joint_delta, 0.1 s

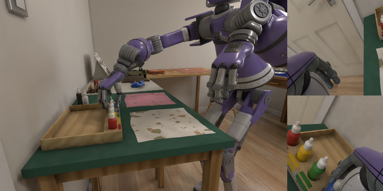R joints 102 6 -85 54 50 -53 46, 682 40 56, 0 3 -100, 97 23 1, 20, tips 15 28 124, 24 64 126, 6 64 125, -10 43 56. L joints 36 48 6 130 34 -100 40, 450 344 142, 0 0 -100, -94 -34 0, 43, tips 15 -18 124, 24 -76 125, 6 -76 125, -10 -41 66. Torso joints 398. Base. Camera 797 637 259, -38 -89 -26, -92 40 -3

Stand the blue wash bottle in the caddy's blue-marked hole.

R500499500499500501500485t501509498i499493498m500497499r500499501 L500500500500500500500499t500500500r500500500 B500500500
